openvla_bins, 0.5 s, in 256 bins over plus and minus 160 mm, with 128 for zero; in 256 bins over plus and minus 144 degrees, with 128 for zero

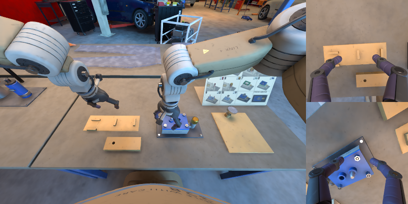R 61 102 483, 0 67 75, -84 -41 37, 61, tips 0 -39 146, 0 39 146. L -215 22 481, 0 40 91, 100 2 -1, 72, tips 0 45 146, 0 -44 147. Base. Head 0 48. Camera 517, 0 -67 -75

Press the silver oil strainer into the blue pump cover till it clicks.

180 93 108 131 127 126 123 128 128 128 128 128 128 128 128 128 128 128 128 144 128 128 128 128 128 128 128 128 128 128 128
